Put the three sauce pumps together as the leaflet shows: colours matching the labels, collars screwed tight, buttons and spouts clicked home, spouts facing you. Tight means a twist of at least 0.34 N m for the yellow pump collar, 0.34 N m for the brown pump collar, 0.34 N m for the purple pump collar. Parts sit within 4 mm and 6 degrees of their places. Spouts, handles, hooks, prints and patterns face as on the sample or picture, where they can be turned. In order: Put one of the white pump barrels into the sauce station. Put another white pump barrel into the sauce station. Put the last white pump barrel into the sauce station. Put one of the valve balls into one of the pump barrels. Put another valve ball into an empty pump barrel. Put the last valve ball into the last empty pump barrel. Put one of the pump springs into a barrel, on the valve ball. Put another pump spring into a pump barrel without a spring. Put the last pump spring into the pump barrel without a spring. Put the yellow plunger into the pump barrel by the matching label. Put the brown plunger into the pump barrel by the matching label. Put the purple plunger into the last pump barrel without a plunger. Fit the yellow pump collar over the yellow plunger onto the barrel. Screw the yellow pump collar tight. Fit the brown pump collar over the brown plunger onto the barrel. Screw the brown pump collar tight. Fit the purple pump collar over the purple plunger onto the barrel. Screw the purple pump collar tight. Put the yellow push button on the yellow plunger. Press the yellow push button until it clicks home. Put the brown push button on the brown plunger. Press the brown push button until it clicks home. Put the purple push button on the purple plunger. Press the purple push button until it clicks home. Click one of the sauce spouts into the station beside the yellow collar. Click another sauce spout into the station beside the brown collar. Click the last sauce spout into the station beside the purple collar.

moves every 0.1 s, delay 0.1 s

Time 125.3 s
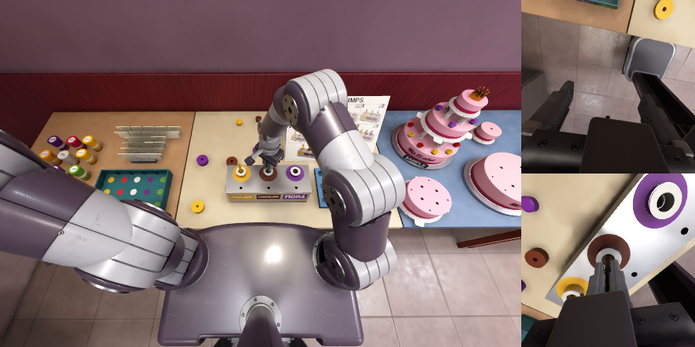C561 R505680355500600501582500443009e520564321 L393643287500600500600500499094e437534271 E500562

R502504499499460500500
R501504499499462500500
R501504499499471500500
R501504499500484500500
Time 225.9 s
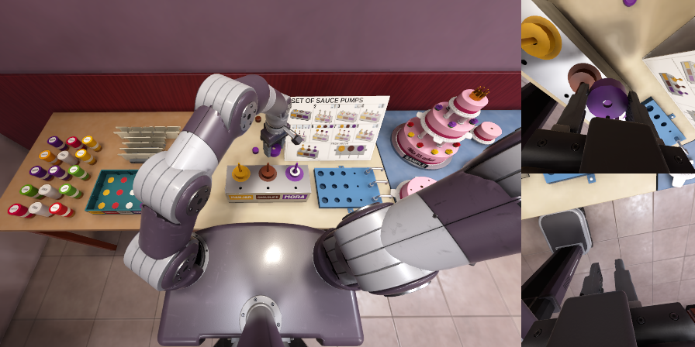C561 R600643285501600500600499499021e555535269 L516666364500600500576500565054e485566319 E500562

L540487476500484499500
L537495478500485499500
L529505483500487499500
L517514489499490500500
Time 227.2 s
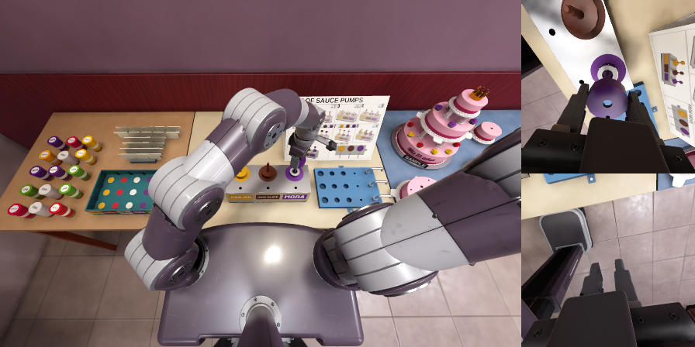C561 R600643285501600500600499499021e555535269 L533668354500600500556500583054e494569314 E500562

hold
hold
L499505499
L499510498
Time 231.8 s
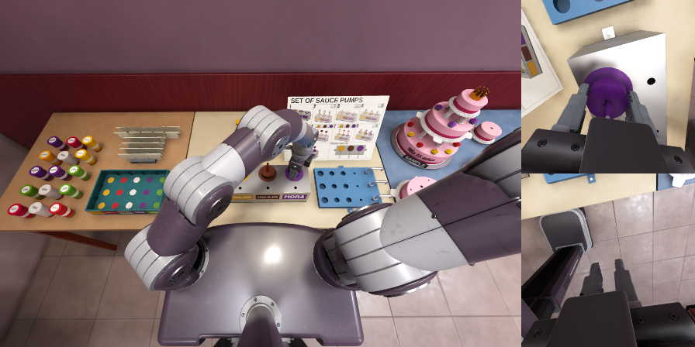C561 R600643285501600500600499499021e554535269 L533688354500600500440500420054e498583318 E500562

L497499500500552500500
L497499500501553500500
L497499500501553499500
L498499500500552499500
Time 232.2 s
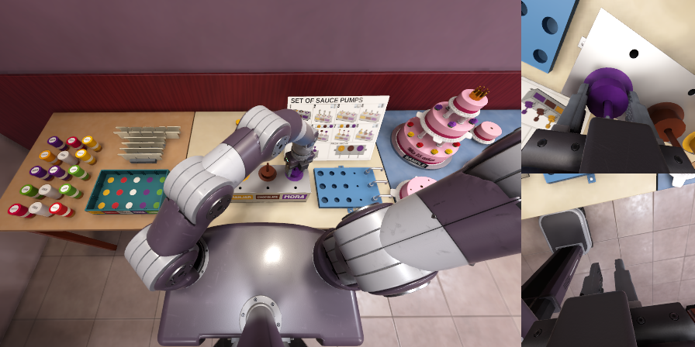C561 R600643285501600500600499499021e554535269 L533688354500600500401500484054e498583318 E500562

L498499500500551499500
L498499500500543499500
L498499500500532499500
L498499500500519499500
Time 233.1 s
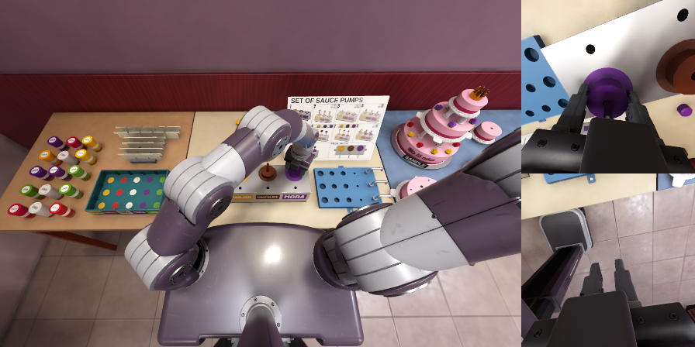C561 R600643285501600500600499499021e554535269 L533688354499600500414499551054e498583318 E500562

hold
hold
L499499499500493500500
L499499499500481500500
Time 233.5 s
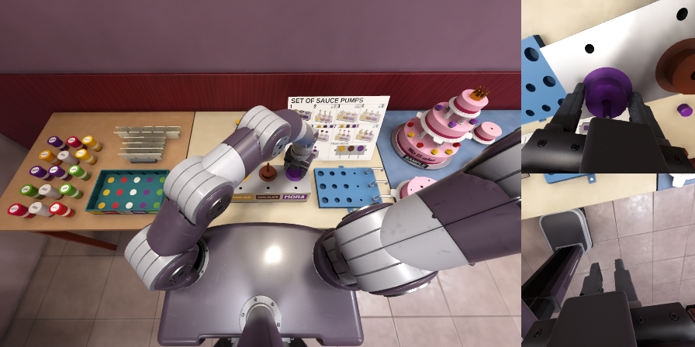C561 R600643285501600500600499499021e555535269 L533688354500600500413500550064e498583318 E500562

L499499499500468500500
L499499499500456500500
L499499500501448500500
L499499500501445500500
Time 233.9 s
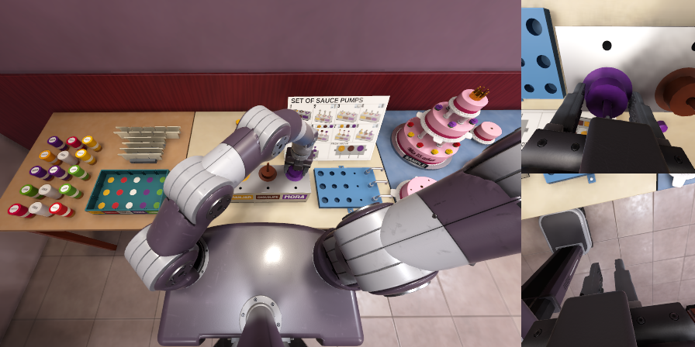C561 R600643285501600500600499499021e555535269 L533688354500600500400500500064e498583318 E500562

L499499499500445500500
L499499499500445500500
L499499499500445500500
L499499499500445500500
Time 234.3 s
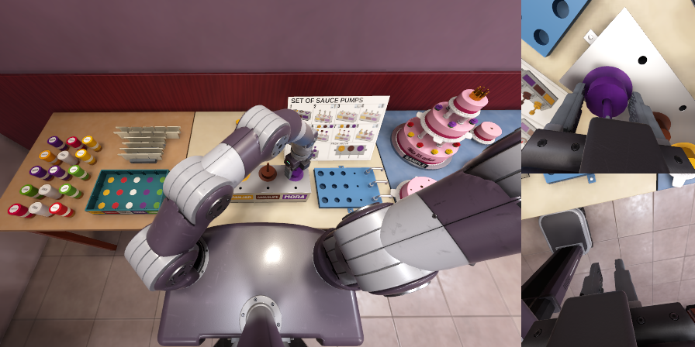C561 R600643285501600500600499499021e555535269 L533688354500600500431500428064e498582318 E500562

L499499499499446500500
L499499499499446500500
L499499500500446501500
L499499500500445501500
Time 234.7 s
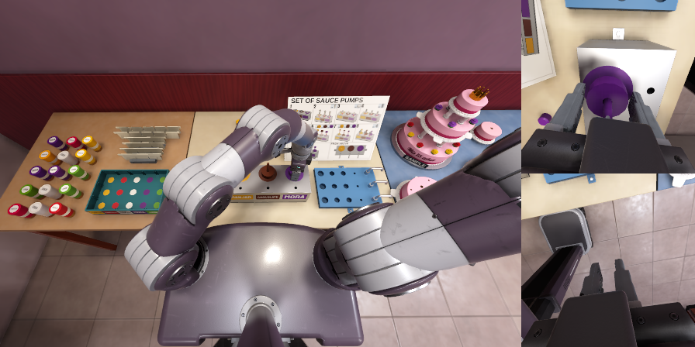C561 R600643285501600500600499499021e555535269 L533688354500600500503500400064e498582318 E500562

L500499499500445500500
L499499499500445500500
L499499499500445500500
L499499499500445500500
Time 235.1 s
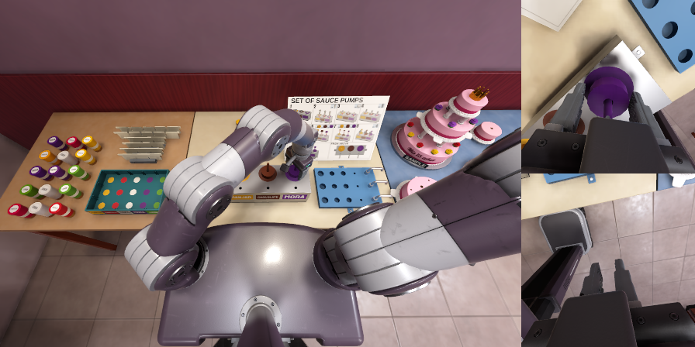C561 R600643285501600500600499499021e555535269 L533688354500600500574500432064e498582318 E500562

L499500499500445500500
L499500499500445500500
L499499499500445500500
L499499499500446500500
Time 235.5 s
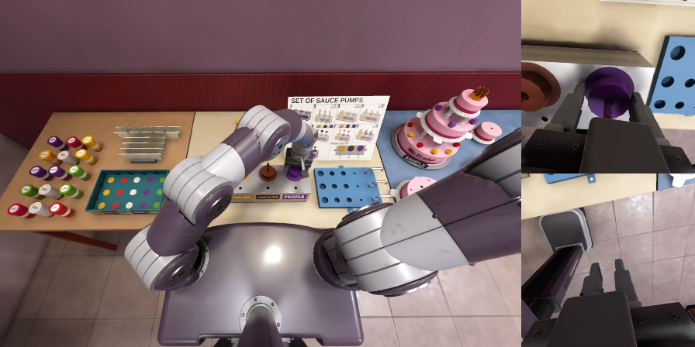C561 R600643285501600500600499499021e555535269 L533688354500600500600500506064e498582318 E500562

L499499499500446500500
L499499499500446500500
L499499500500445500500
L499499500500445500500
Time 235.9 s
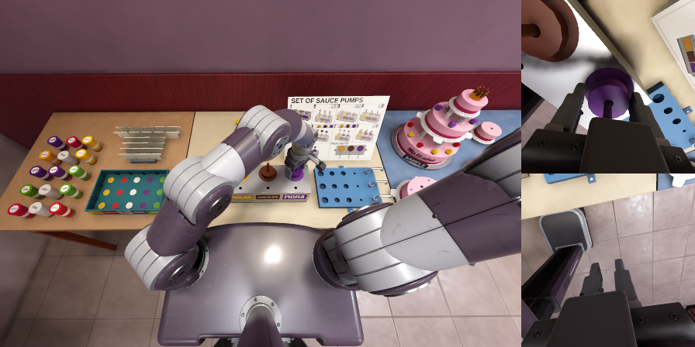C561 R600643285501600500600499499021e555535269 L533688354500600500566500575064e498582318 E500562

L499499499500445500500
L499499499500446500500
L499499499500451500500
L499499499500460500500
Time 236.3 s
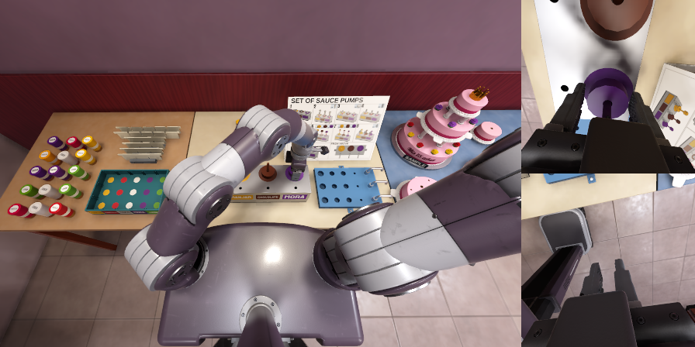C561 R600643285501600500600499499021e555535269 L533688354500600500492500600064e498582318 E500562

L500499499500474500500
L500499499500488500500
L500498499
hold
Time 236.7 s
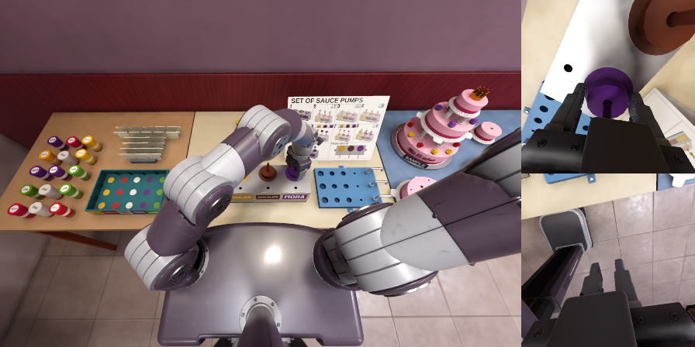C561 R600643285501600500600499499021e555535269 L533688354500600500461500592064e498582318 E500562

L499499499
L499499499500500500486
hold
hold
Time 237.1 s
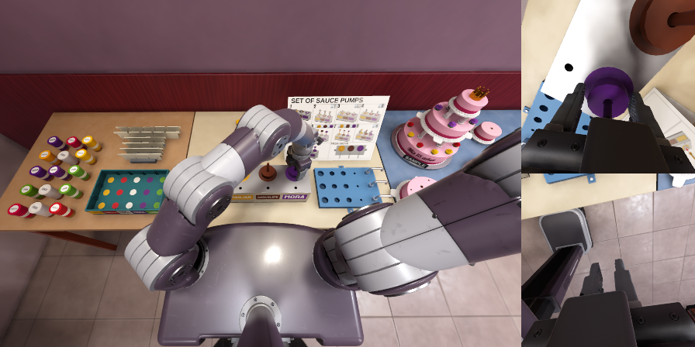C561 R600643285501600500600499499021e555535269 L533688354500600500461500592054e498582318 E500562

hold
L499499499500502500496
L499499499500512500500
L499499499500525500500
L499499499500539500500
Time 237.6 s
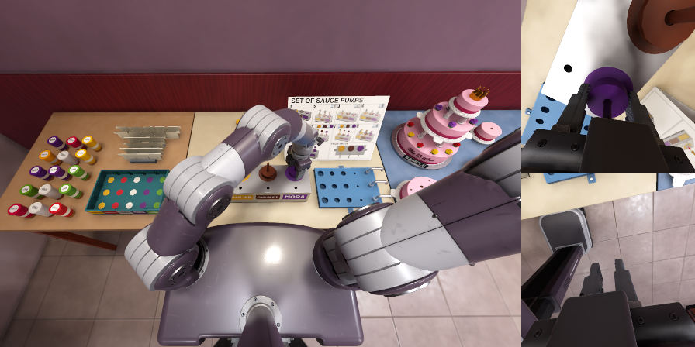C561 R600643285501600500600499499021e555535269 L533688354500600500472500596054e498582318 E500562

L499499499500549500500
L499500499501554500500
L499500498501555499500
L499500498500555499500
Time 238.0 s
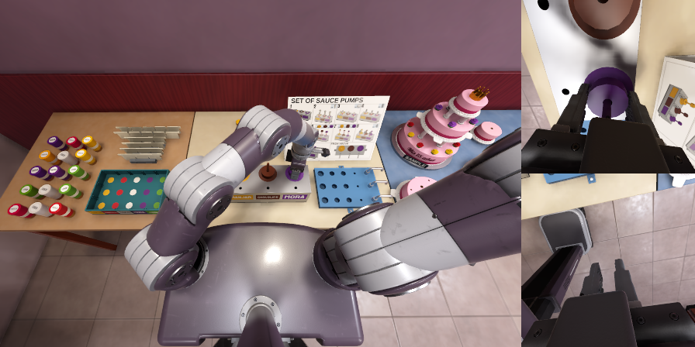C561 R600643285501600500600499499021e555535269 L533688354500600500542500591054e498583318 E500562

L499499498500555499505
L499499498500555499500
L499499498500554499500
L499499498500554499500
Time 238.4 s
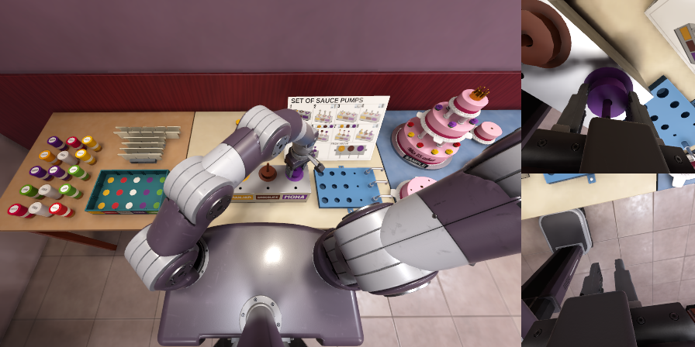C562 R600643284501600500600499499021e555535268 L533688354500600500594500533054e498583318 E500562

L499499498500555499500
L499499498500555499500
L499499498500555499500
L499499498500555499500
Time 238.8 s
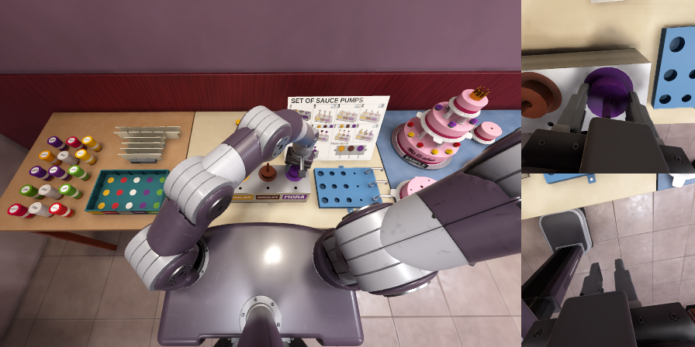C561 R600643284501600500600499499021e555535269 L533688354499600500589501455054e498583318 E500562

L499499498499554499500
L498500498499555499500
L498500498499555499500
L498500498499555499500
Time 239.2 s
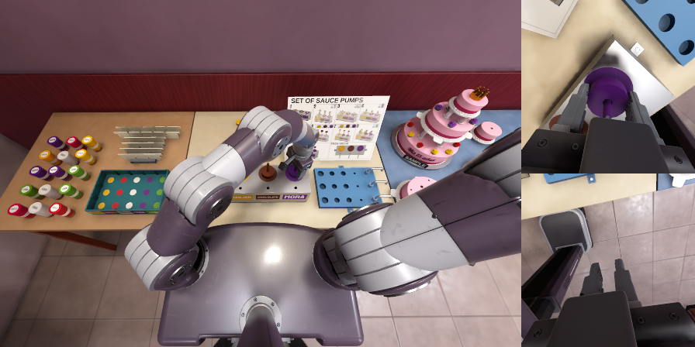C561 R600643285501600500600499499021e555535269 L534688354500600501530501405054e498583318 E500562

L498500498499554500500
L498500498499555500500
L498500498499555500500
L498500499499555500500
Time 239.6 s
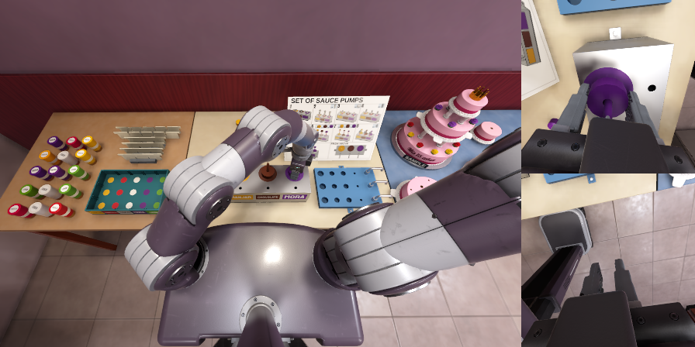C561 R600643285501600500600499499021e555535269 L534688354500600501453501412054e498583318 E500562

L498500499499555500500
L498500499499554500500
L498500499500554500500
L498500499500555500500
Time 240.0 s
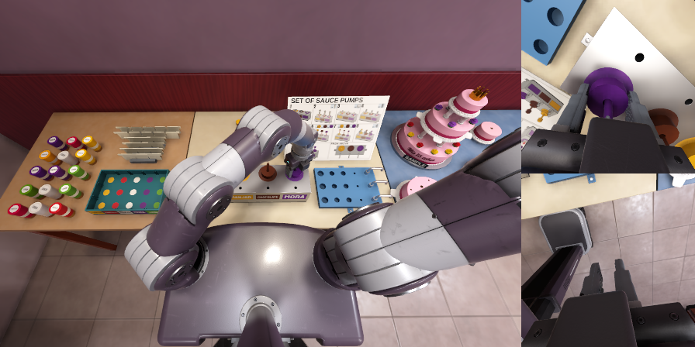C561 R600643285501600500600499499021e555535269 L533688354500600500404500472054e498583318 E500562

L499500499500554500500
L499500499500545500500
L499499499500534500500
L499499499500519500500
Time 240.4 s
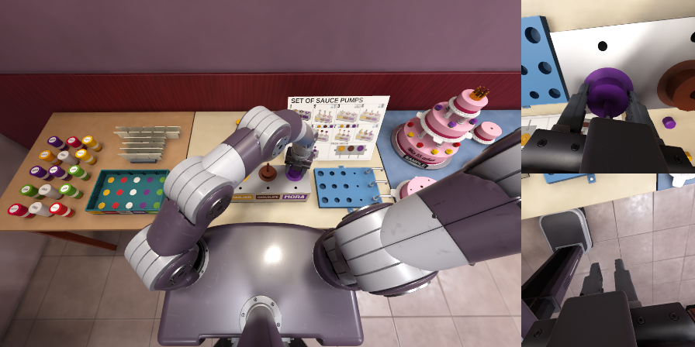C561 R600643285501600500600499499021e555535269 L534688354500600500409500541054e498583318 E500562

hold
hold
hold
L499499499500500500511
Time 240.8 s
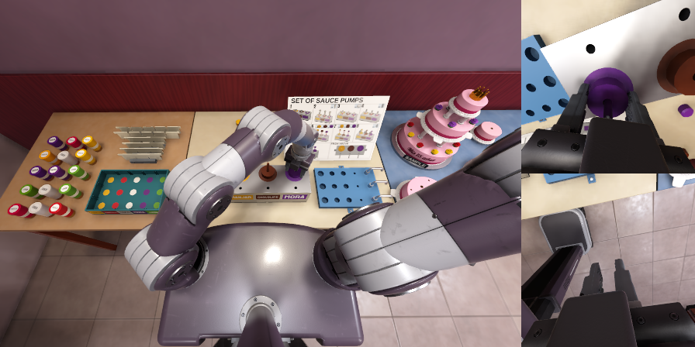C561 R600643285501600500600499499021e555535269 L533688354500600500414500550054e498583318 E500562

hold
hold
hold
L499499499500493500500
L499499499500482500500
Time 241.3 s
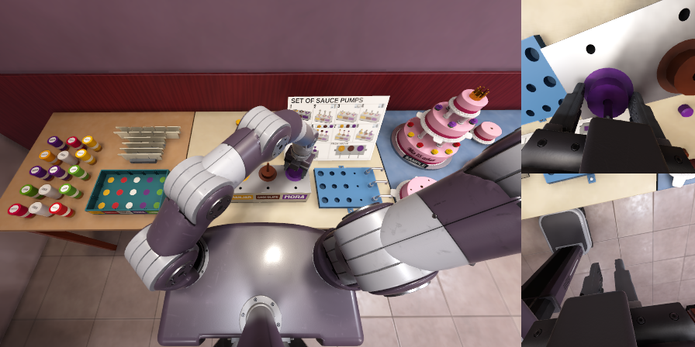C561 R600643285501600500600499499021e555535269 L533688354500600500413500550065e498583318 E500562

L499499499500468500500
L499499500500455500500
L499499500500448500500
L499500499500445500500
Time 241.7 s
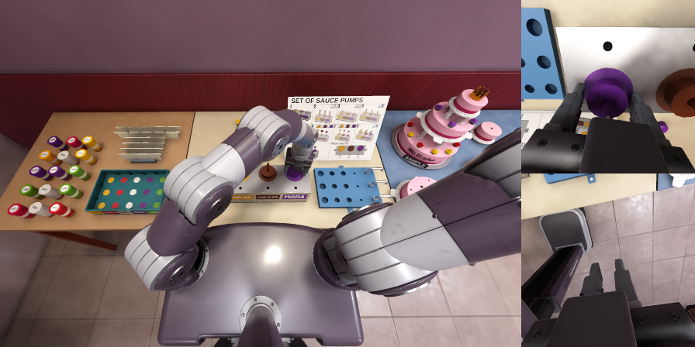C561 R600643285501600500600499499021e555535269 L533688354500600500400500500065e498583318 E500562

L499500499500445501500
L499499499500445501500
L499499499500446500500
L499499499500446500500
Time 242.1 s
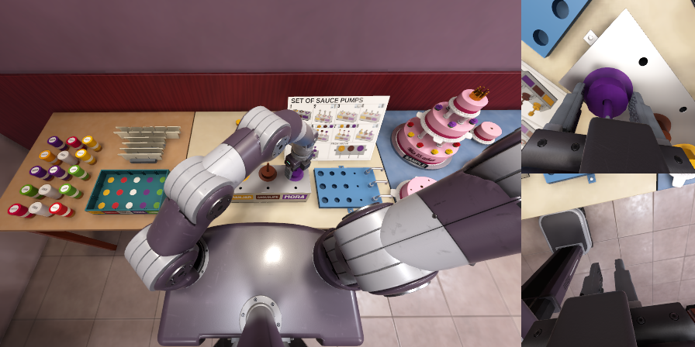C561 R600643285501600500600499499021e555535269 L533688354500600500431500428065e498583318 E500562

L499499499500446501500
L499499500500445501500
L499499499500445500500
L499499499500445500500
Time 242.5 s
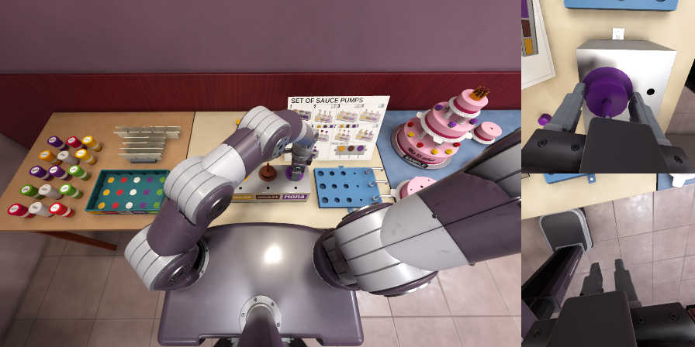C561 R600643285501600500600499499021e555535269 L533688354500600500503500400065e498583318 E500562

L499499499500445500500
L499499499500445500500
L499499499500445500500
L499499500500446500500
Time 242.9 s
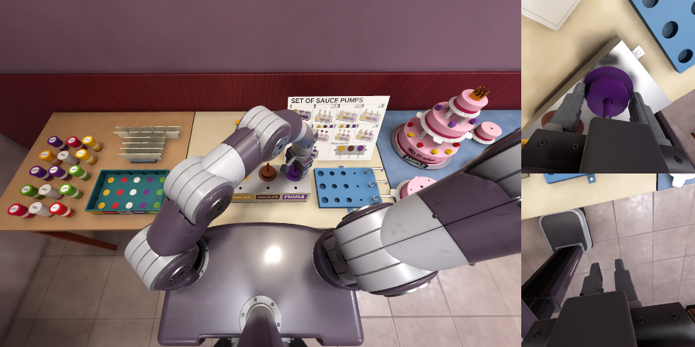C561 R600643285501600500600499499021e555535269 L533688354500600500574500433065e498583318 E500562

L499499500500446500500
L499499499500445500500
L500499499500445500500
L500499499500445500500
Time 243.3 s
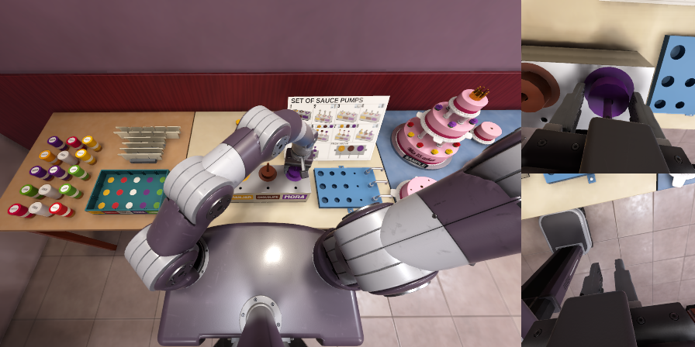C561 R600643285501600500600499499021e555535269 L533688354500600500600500506065e498583318 E500562

L499499499500445500500
L499499499500445500500
L499499499500445500500
L499500499500445500500
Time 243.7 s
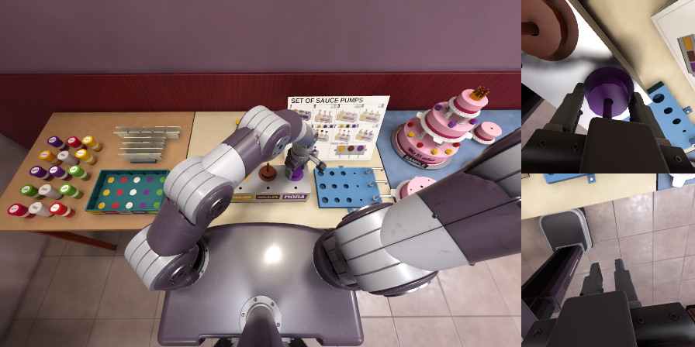C561 R600643285501600500600499499021e555535269 L533688354500600500565500576065e498583318 E500562

L499500500500446500500
L499499500500446500500
L499499499500451500500
L499499499500460500500
